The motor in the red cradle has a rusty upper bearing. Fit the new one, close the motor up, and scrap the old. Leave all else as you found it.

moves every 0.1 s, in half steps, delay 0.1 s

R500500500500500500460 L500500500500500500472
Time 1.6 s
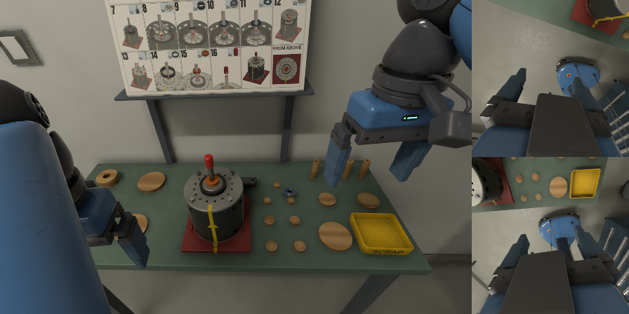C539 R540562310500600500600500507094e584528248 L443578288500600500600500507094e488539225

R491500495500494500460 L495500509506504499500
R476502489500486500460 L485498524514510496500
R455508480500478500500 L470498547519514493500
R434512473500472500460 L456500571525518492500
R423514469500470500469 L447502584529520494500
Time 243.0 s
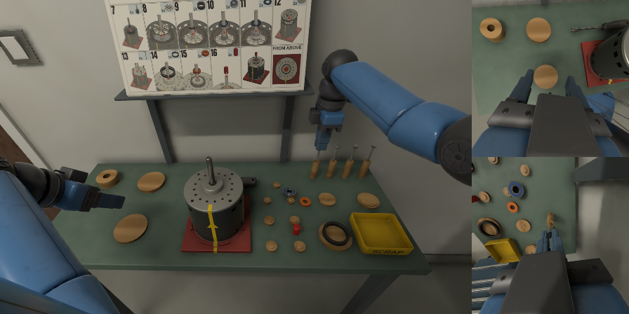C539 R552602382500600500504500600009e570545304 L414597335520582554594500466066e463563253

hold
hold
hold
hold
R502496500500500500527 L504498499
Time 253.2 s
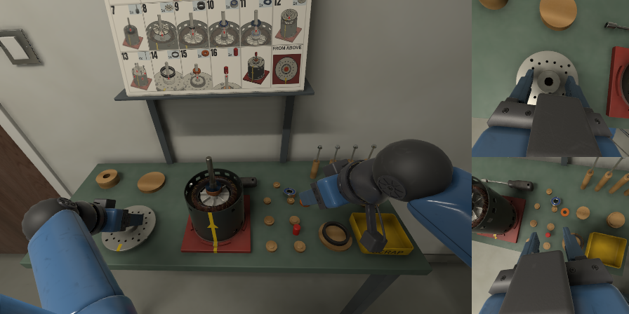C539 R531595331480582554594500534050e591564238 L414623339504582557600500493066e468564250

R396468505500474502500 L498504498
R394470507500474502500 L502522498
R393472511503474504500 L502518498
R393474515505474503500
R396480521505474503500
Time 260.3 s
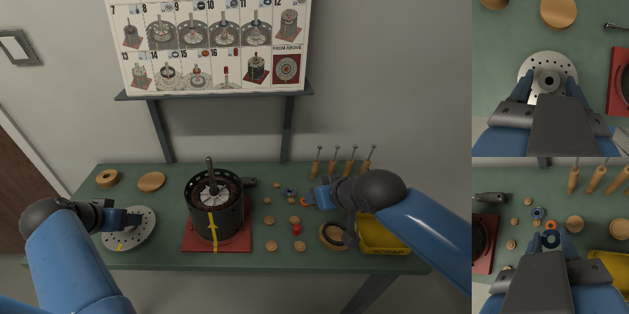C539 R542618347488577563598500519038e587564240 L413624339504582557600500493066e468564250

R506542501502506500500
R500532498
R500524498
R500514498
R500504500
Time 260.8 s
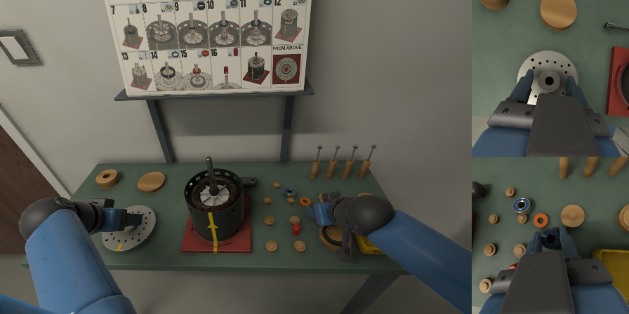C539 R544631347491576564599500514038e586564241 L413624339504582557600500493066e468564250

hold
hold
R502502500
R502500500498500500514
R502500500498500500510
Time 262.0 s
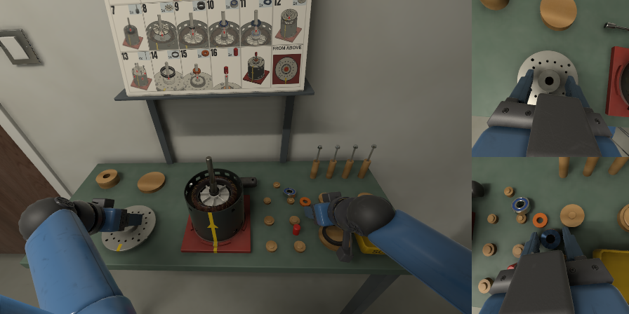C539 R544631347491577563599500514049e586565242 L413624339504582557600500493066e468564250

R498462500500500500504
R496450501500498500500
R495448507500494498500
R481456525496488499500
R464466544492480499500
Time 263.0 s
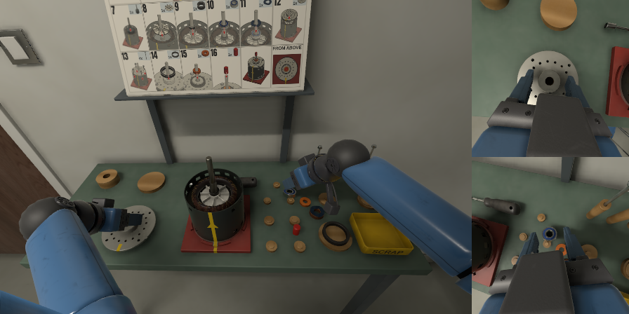C539 R531618363478581554592500538053e578564259 L413624339504582557600500493066e468564250

R495528505500496500500
R500518498
hold
hold
hold
hold
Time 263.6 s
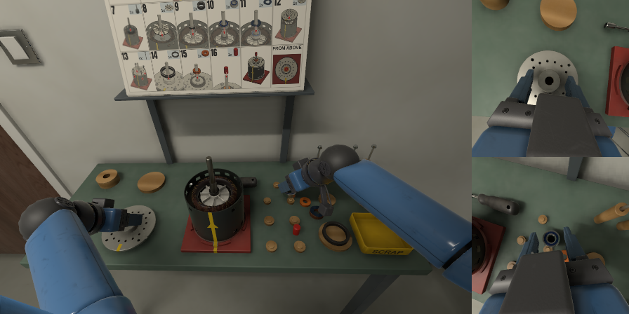C539 R528624365476582552591500542053e576563263 L413624339504582557600500493066e468564250

hold
hold
R502504500488510500500
R502510502476518499500
R500514502472522500500
R500516500470524500500
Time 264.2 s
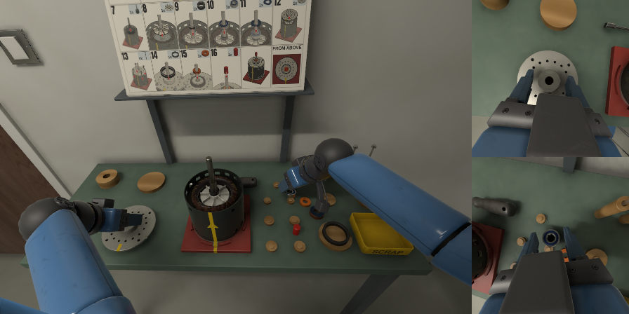C539 R529625365480588544594504534053e574562267 L413624339504582557600500493066e468564250

R499520496480516499500
R501522494492506499460
R501514494498502500460
R502502498500500500460
R500498500500500500460
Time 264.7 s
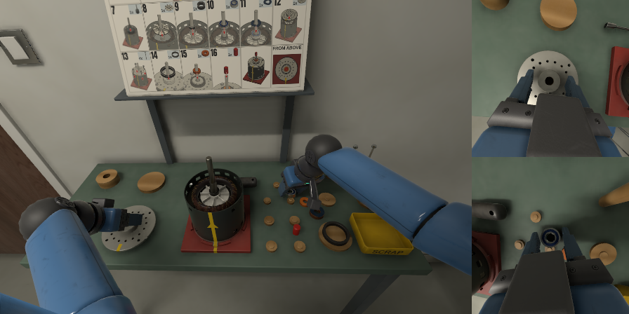C539 R529630365485593535597508523040e571560273 L413624339504582557600500493066e468564250

R500500500500500500490
R500500500500500500490
R500500500500500500490
hold
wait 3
R501484504502500500500
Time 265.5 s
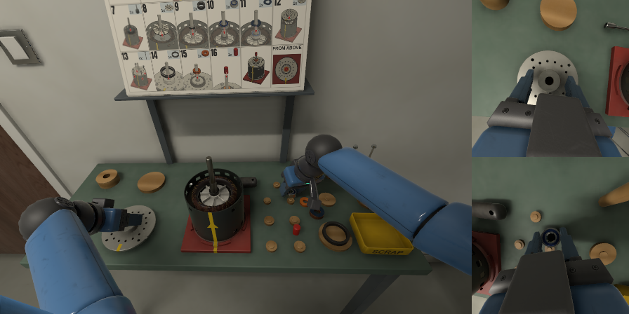C539 R529630365485593534597507523039e571560273 L413624339504582557600500493066e468564250

R501470506508500499500
R501464506518500497500
R501464504528500498500
R498466502528500498500
R500472502524500499500
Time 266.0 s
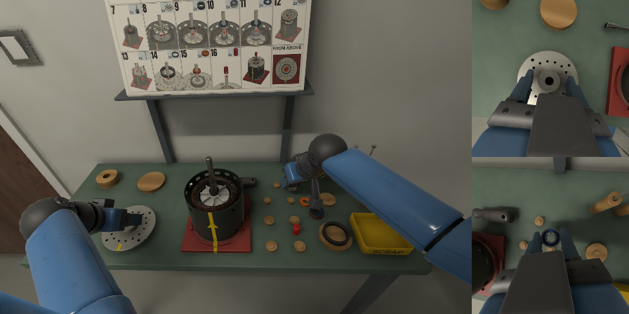C539 R529623366486588546597503524039e573562268 L413624339504582557600500493066e468564250

R500484502514500500500
hold
R500500500
hold
hold
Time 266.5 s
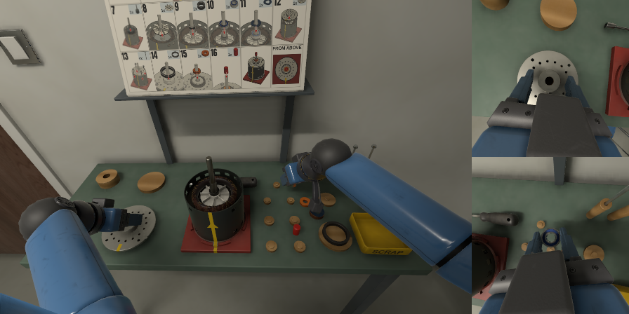C539 R529619366486582556597500524039e574563263 L413624339504582557600500493066e468564250

hold
hold
R487480496500492500500
R473458492498484498500
R460436486498482498500
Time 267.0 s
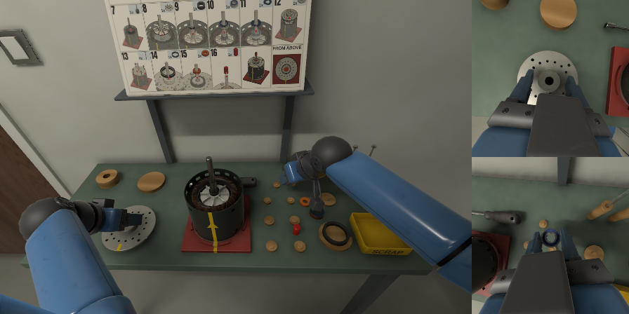C539 R528617366485582555596500527039e574563263 L413624339504582557600500493066e468564250

R451420479498480500500
R446412473498480500500
R446410473498480498500
R445412471498480500500
R443414468498482500500
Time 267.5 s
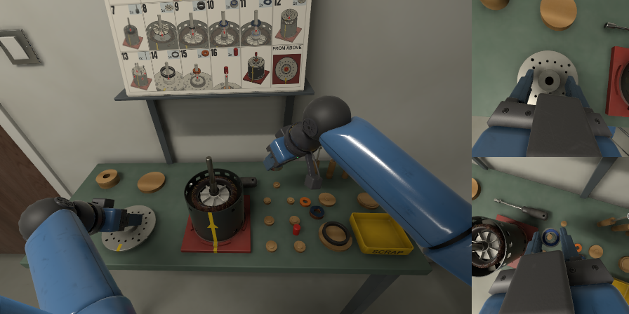C539 R513593359475583549589499546039e572563265 L413624339504582557600500493066e468564250

R441416466500482500500
R437418467500480500500
R432422465500480502500
R427428466500480502500
R420436465500480502500
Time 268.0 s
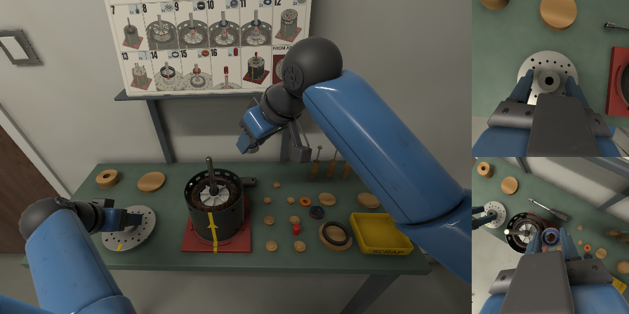C539 R496571349466583544579500561039e564560270 L413624339504582557600500493066e468564250

R416448465500478502500
R423472472502480502500
R437498481502484502500
R462518487500488502500
R485530494500494502500
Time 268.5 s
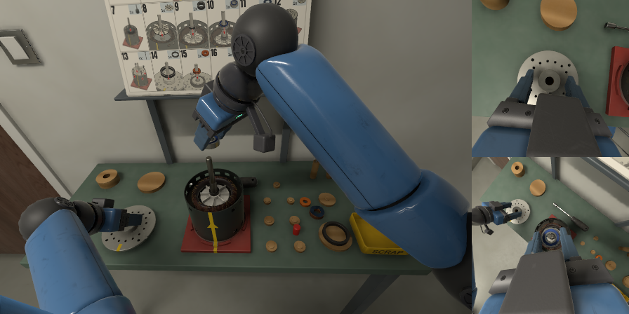C539 R475564342458582538567500574039e553556274 L413624339504582557600500493066e468564250

R498522498
R500506500500498500500
hold
hold
hold
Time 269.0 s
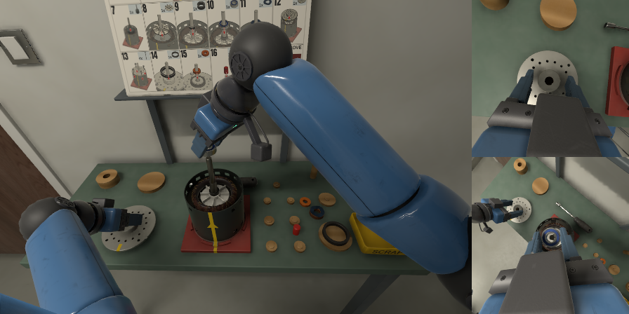C539 R475567342457582537565500576039e553556273 L413624339504582557600500493066e468564250

R502500500
hold
hold
hold
hold
R498510500
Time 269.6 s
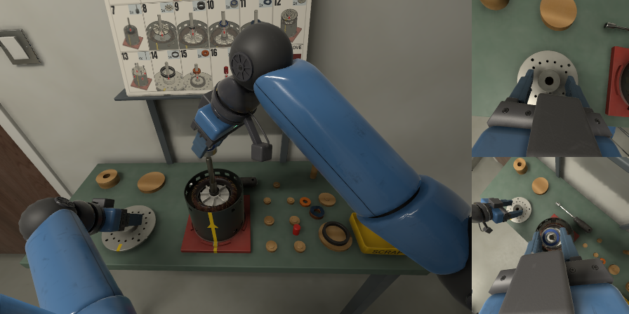C539 R475567342457582537565500576039e554556273 L413624339504582557600500493066e468564250

R498520500
R498520500
R498516500
R500514498
R500510498
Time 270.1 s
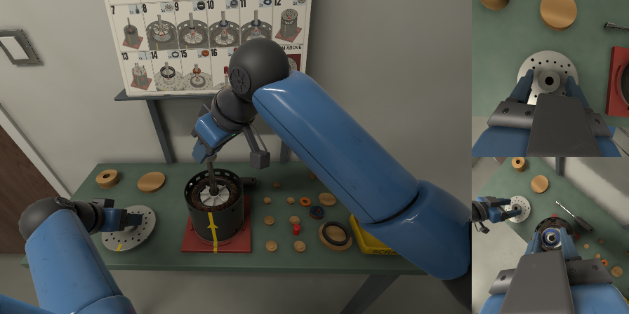C539 R474572342457582537565500576039e554557272 L413624339504582557600500493066e468564250

R500506500
R502502500
hold
hold
R500520500
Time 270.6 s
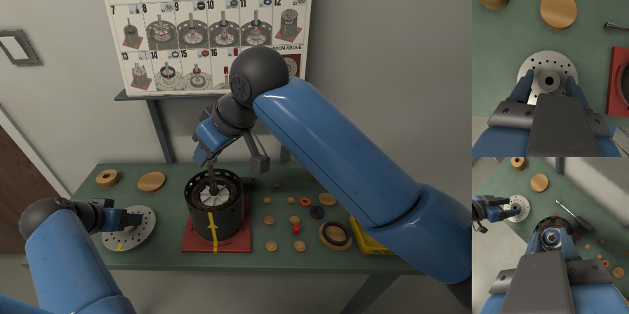C539 R474573342457582537565500576039e555557272 L413624339504582557600500493066e468564250

R500542500
R500554500
R500556500
R502550498
R502540498
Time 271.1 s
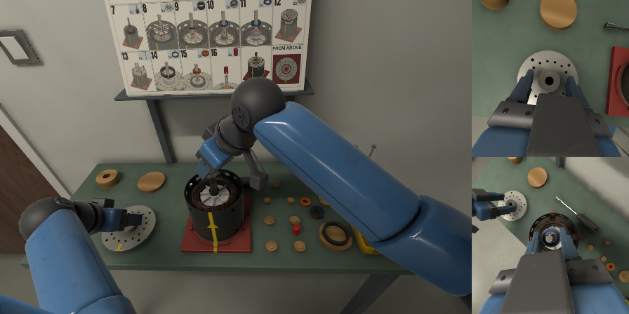C539 R474585342457582537565500576039e558558270 L413624339504582557600500493066e468564250

R500528500
R500518500
R500508500
R500502500
hold
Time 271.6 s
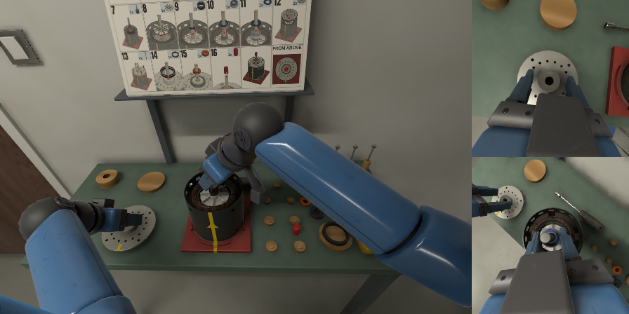C539 R474592342457582537566500576039e559559269 L413624339504582557600500493066e468564250

hold
R500508500
R500518500
R500522500
R500520500
R498514500
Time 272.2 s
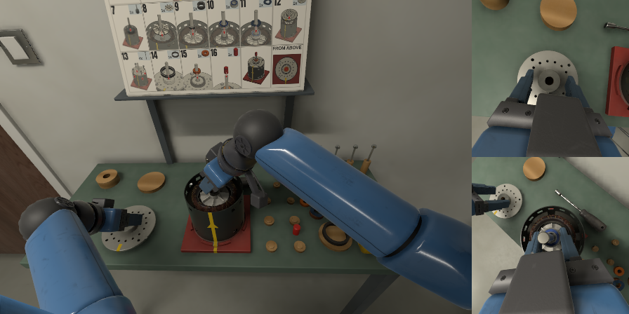C539 R474595342457582537565500576039e559559268 L413624339504582557600500493066e468564250

R498510500
hold
R500504498
hold
R500504500500500500500
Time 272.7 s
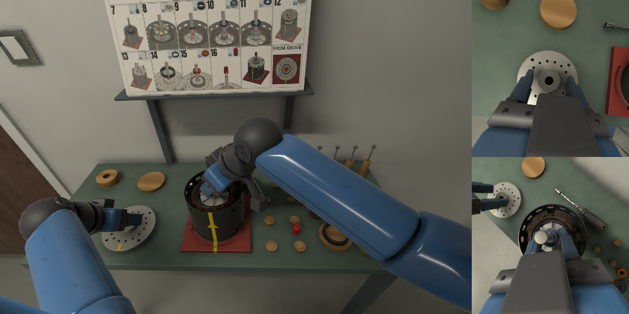C539 R474597342457582538566500576039e560559268 L413624339504582557600500493066e468564250

hold
R500502500
R498500500500500500514
R498500500500500500511
hold
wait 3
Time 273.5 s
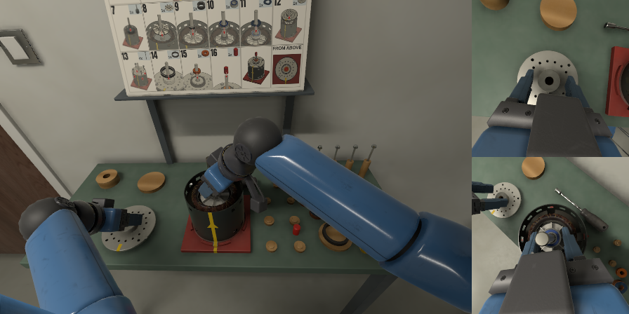C539 R474597342457582538566500575050e560560268 L413624339504582557600500493066e468564250

hold
hold
R502480500
R504458497500502500503
R515442492498506500500
R530436484498512498500
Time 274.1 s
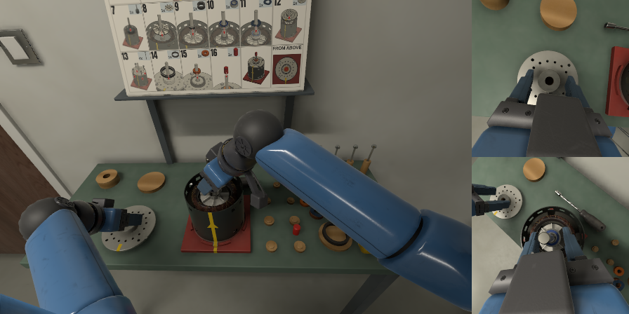C539 R474593342457582538566500575050e559559268 L413624339504582557600500493066e468564250

R557444476500518498500
R579458471500522498503
R593480475500524498495
R600498482502524498500
R602514492502524500500
